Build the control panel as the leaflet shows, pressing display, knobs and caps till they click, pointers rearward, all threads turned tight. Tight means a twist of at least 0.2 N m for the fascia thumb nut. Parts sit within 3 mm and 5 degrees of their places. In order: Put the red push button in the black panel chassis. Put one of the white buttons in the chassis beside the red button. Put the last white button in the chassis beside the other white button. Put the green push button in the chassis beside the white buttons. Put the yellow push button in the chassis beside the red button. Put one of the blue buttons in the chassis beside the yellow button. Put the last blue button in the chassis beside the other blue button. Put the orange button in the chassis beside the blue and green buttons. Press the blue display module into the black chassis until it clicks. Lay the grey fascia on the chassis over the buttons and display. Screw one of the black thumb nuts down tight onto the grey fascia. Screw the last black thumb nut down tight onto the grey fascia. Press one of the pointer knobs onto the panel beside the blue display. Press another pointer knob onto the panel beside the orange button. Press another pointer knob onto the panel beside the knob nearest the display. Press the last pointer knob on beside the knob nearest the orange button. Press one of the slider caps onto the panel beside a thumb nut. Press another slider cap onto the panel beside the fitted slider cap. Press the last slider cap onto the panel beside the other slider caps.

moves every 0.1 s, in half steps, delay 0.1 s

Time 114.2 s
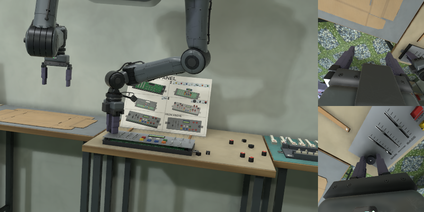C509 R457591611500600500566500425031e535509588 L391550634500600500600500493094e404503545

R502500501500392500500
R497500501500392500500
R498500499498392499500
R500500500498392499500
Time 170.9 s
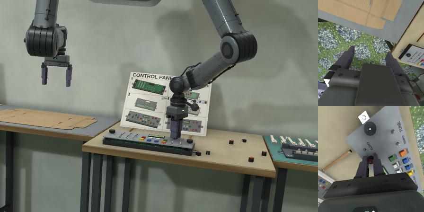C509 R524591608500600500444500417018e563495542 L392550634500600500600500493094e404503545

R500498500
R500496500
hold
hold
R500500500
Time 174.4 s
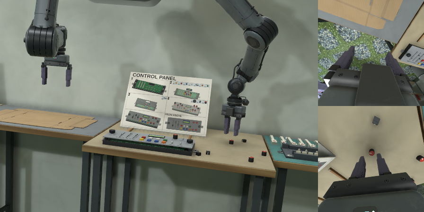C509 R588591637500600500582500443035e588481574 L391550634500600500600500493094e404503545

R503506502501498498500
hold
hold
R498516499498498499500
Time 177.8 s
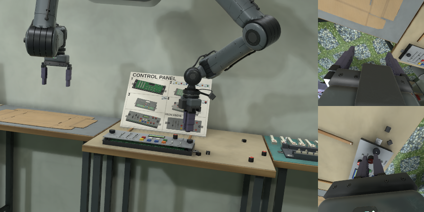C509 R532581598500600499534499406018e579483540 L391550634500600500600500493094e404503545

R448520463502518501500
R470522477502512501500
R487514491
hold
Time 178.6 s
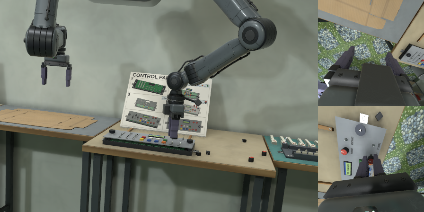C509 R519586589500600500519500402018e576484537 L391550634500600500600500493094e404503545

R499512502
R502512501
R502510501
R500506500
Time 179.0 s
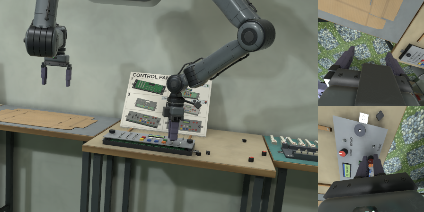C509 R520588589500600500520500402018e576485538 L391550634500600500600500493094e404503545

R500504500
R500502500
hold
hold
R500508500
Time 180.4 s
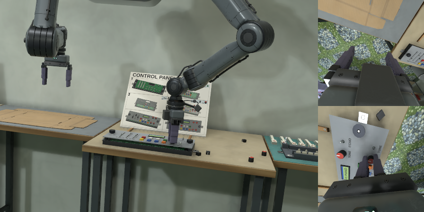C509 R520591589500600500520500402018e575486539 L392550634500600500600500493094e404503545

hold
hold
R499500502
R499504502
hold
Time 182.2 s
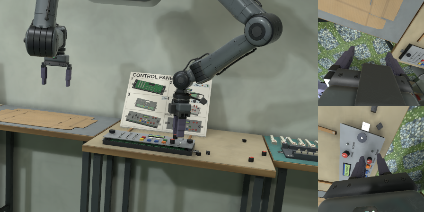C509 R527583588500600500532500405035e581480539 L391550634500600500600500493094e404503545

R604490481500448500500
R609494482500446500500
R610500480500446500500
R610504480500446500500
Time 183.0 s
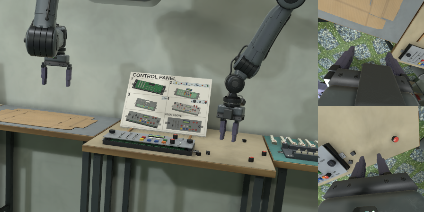C509 R575583580500600500591500459035e604448555 L391550634500600500600500493094e404503545

R590528484500456500500
R571534485500464500500
R546536490500476500500
R524532497500488500500
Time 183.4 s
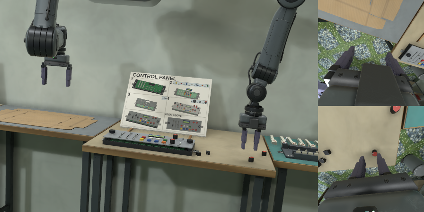C509 R593590576500600500599500490035e605447557 L391550634500600500600500493094e404503545

R508518498
hold
R502500501
hold
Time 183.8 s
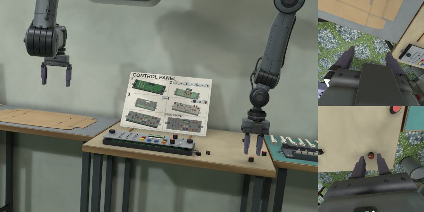C509 R595593576500600500600500493035e603451555 L391550634500600500600500493094e404503545

hold
hold
R500516500
R499530502
R497530501
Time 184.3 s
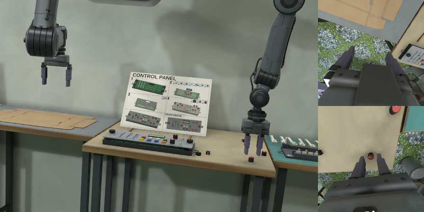C509 R595593576500600500600500493035e603453554 L391550634500600500600500493094e404503545

R500520500
R500510500
hold
R500500500
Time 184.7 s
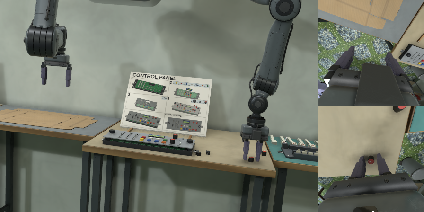C509 R595599576500600500600500493035e600458553 L391550634500600500600500493094e404503545

R501498498501500498465
hold
R500500500
hold
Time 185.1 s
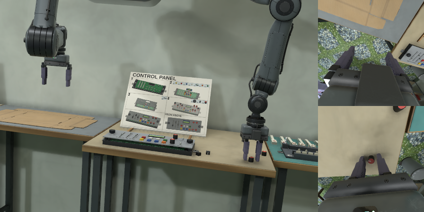C509 R595599576501600500600499493035e600457553 L391550634500600500600500493094e404503545

hold
hold
hold
hold
R500486500
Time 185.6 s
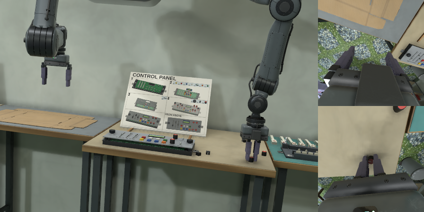C509 R595599576501600500600499493018e600458553 L391550634500600500600500493094e404503545

R497470501
R491456506500506500500
R477448513500514500500
R451448523499528502500
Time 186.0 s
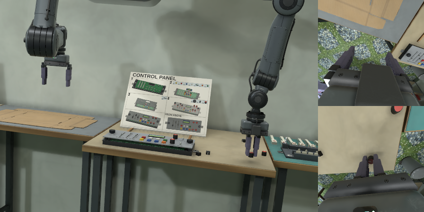C509 R594593577501600500600499491018e603451555 L391550634500600500600500493094e404503545

R430454532499542502500
R414464541500550500500e498504496
R408474544500554500500e491524484
R405482544500556500500e483546479
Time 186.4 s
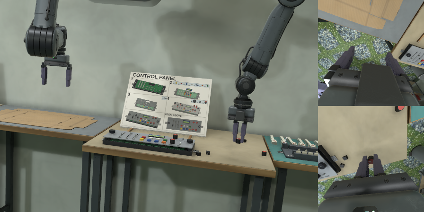C509 R583584583500600500595500467018e605446557 L391550634500600500600500493094e404503545

R404488549500556500500
R403494548500556500500
R404498549500556500500
R405502547500556500500
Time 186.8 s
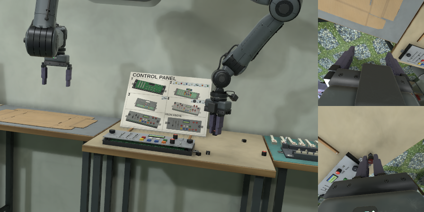C509 R561580592500600500572500431018e600459552 L391550634500600500600500493094e404503545

R409508545500554500500
R418514539500548500500
R433518532500540500500
R454520522500526500500
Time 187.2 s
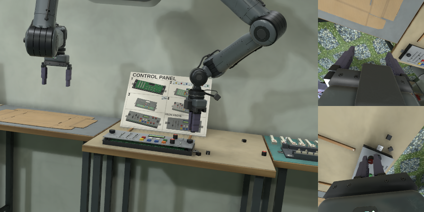C509 R539581603500600500534500406018e586480550 L391550634500600500600500493094e404503545

R474522514500516500500
R489514505
R497504501
hold
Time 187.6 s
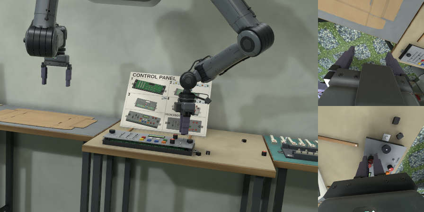C509 R531586607500600500520500402018e579488550 L391550634500600500600500493094e404503545

R500500500
hold
R500504500
R502510501500502500500
R502512501
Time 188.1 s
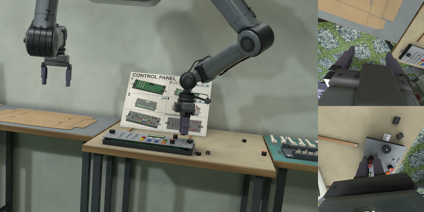C509 R531586607500600500520500402018e579488550 L391550634500600500600500493094e404503545

R502512501
R500510500
R500506500
hold
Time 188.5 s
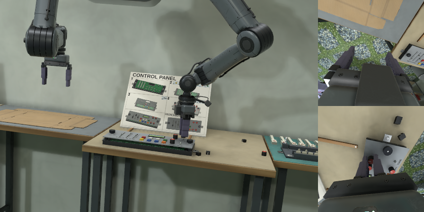C509 R532588607500600500519500402018e578488551 L391550634500600500600500493094e404503545

R501502498
hold
hold
R500508500
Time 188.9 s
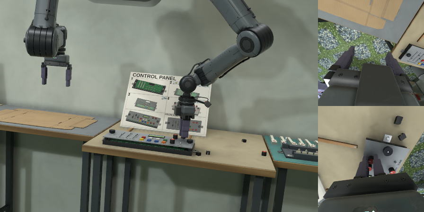C509 R532589607500600500519500402018e578488551 L391550634500600500600500493094e404503545

R500516500
R500516500
R500516500
hold
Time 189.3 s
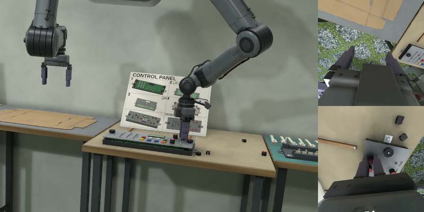C509 R532591607500600500519500402018e578488551 L391550634500600500600500493094e404503545

hold
hold
R500506500
R500498500
R500496500
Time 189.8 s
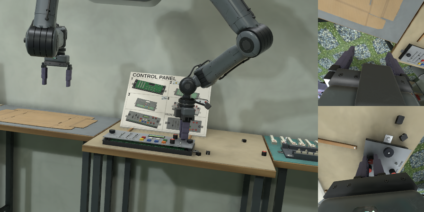C509 R532591607500600500519500402018e578488551 L391550634500600500600500493094e404503545

hold
hold
R500500500
R500504500
hold
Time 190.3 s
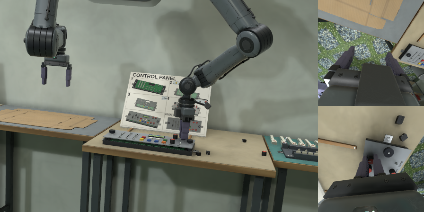C509 R532591607500600500519500402018e578488551 L391550634500600500600500493094e404503545

R500504500500500500510
hold
hold
hold
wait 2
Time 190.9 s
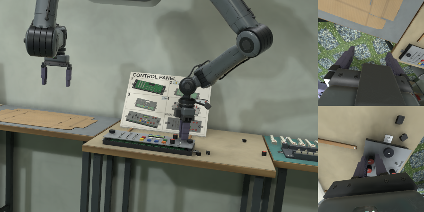C509 R532591607500600500519500402026e578489551 L391550634500600500600500493094e404503545

R500500500
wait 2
R500482500
R504466501500500500507e505490489
R526464498e516480487
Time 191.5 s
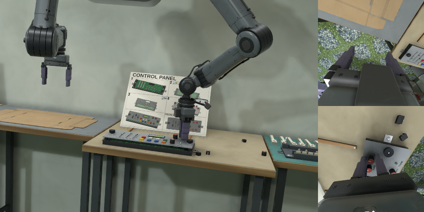C509 R532590607500600500519500402028e578488551 L391550634500600500600500493094e404503545

R552468494e533466491
R583476491e548450494
R605484491e555436496
R615490491500498500500e553430500
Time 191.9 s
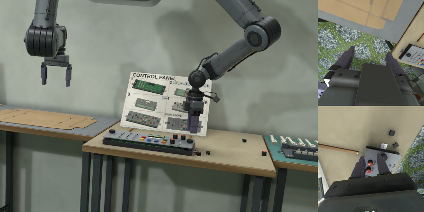C509 R540583606500600500519500402035e585481549 L391550634500600500600500493094e404503545

R619494491
R620498489
R620502489
R620506489
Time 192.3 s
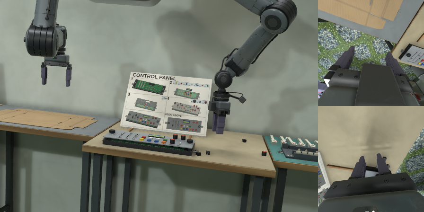C509 R569581604500600500520500402035e596465549 L391550634500600500600500493094e404503545

R619510488
R618516490
R615522491
R599528492
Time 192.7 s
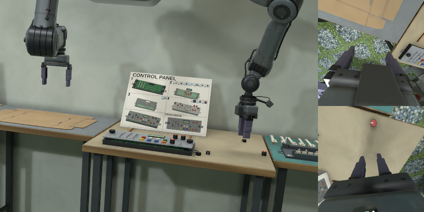C509 R596584602500600500520500402035e600458552 L391550634500600500600500493094e404503545

R579534493500498500500
R551536496
R527532496
R508520498
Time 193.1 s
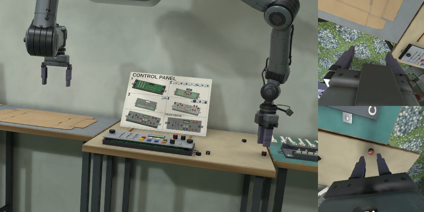C509 R614591600499600500521500402035e598463555 L391550634500600500600500493094e404503545

R503508499
hold
hold
R499514502501498498500
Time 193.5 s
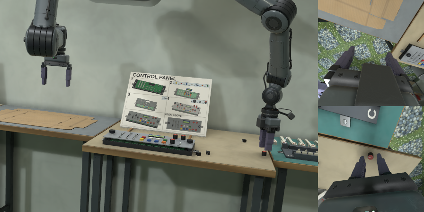C509 R615593600500600500521500402035e597466556 L391550634500600500600500493094e404503545

R501528503501494498500
R499528502
R500520500
R501510498
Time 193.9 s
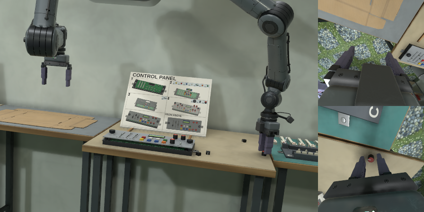C509 R615598601500600501524501403035e595470558 L391550634500600500600500493094e404503545

hold
hold
R500500500498500499465
hold
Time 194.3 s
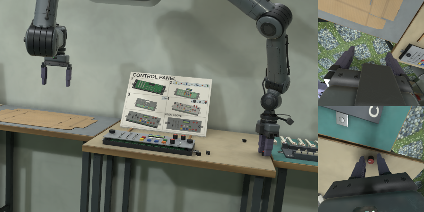C509 R615599600501600500524500403035e594471558 L391550634500600500600500493094e404503545

hold
hold
hold
hold
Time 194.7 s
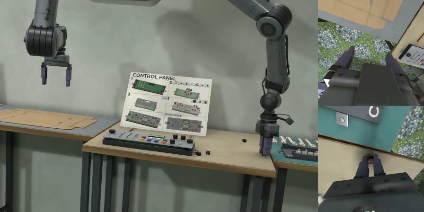C509 R615599600501600500524500403018e594471558 L391550634500600500600500493094e404503545

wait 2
R500486500
R497470501
R485454497e520458477
R463444494e523446472
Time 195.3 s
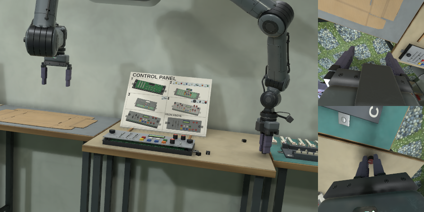C509 R615596600501600500524500403018e596468557 L391550634500600500600500493094e404503545

R428446488
R399454485501502503500
R380466484
R374476483500502500500
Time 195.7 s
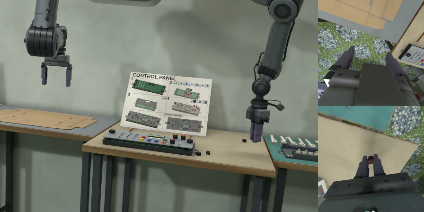C509 R600584598501600500523500403018e601456551 L391550634500600500600500493094e404503545

R374484483500502500500
R373490482
R373494482499502502500
R373498482e461554464
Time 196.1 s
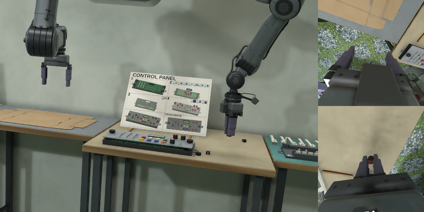C509 R576580595501600500522500402018e599457547 L391550634500600500600500493094e404503545

R373502482500502500500
R374508483
R386512486502502501500
R405516487
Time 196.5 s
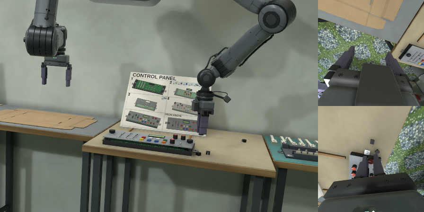C509 R544581590501600500520500402018e589470540 L391550634500600500600500493094e404503545

R433522489
R458524494
R482514498
hold
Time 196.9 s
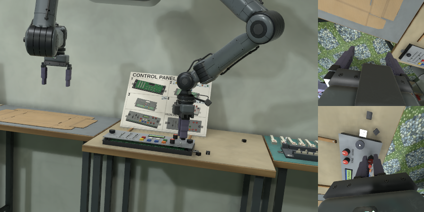C509 R528585588500600500520500402018e581479537 L391550634500600500600500493094e404503545

hold
R500500500
hold
R500504500
R502510501
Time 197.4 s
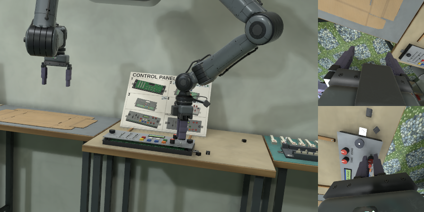C509 R528586587500600500520500402018e581479537 L391550634500600500600500493094e404503545

R502512501
R500512500500502500500
R500510500
R500506500
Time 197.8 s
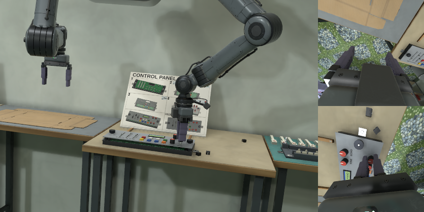C509 R528588587500600500519500402018e580480538 L391550634500600500600500493094e404503545

hold
hold
R500510500
R500516500
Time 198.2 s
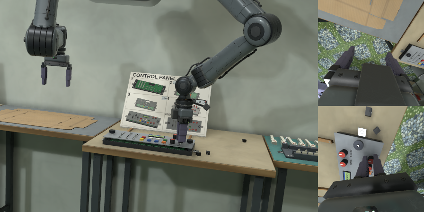C509 R528589588500600500519500402018e580480538 L391550634500600500600500493094e404503545

R497516501
R500516500
R500516500500500500500
hold
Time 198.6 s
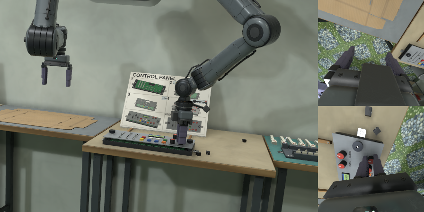C509 R528591587500600500519500402018e579481538 L392550634500600500600500493094e404503545

hold
R499506502
R499498502
R499496502
hold
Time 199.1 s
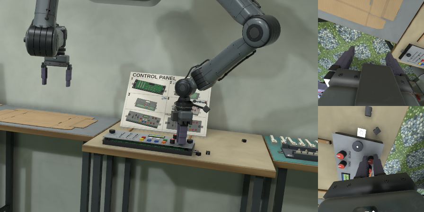C509 R528591587500600500519500402018e579481538 L391550634500600500600500493094e404503545

hold
R499500502
R499504502
R499506502
R499504502500500500510
hold
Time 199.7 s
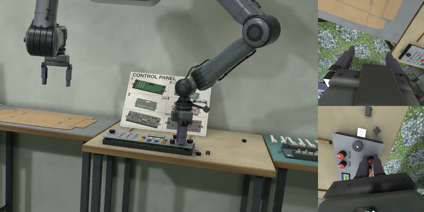C509 R528591587500600500519500402018e579481538 L391550634500600500600500493094e404503545

hold
hold
hold
hold
R501500498
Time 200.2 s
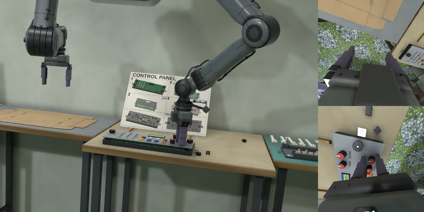C509 R528591588500600500519500402028e579482539 L391550634500600500600500493094e404503545

hold
hold
hold
R500484500
R503466502500500500503
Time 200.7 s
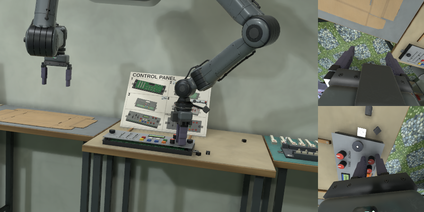C509 R528591588500600500519500402028e579481539 L391550634500600500600500493094e404503545

R523464516501500491500
R544470535502498482500
R567478555505496475500
R585484567507496468500
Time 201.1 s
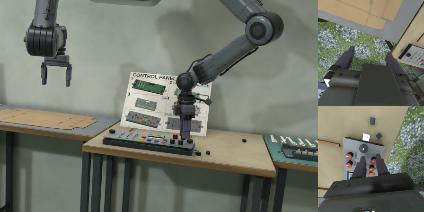C509 R533584591507600501520500402031e582479539 L391550634500600500600500493094e404503545

R595490574506496466500
R597494578507496464500
R597496578510494463500
R599498579510494463500
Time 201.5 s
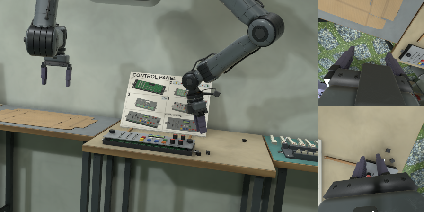C509 R553582607532595507523500403031e586479549 L391550634500600500600500493094e404503545

R600502577508496462500
R596504576510496463500
R596506576510494463500
R598508576509496465500
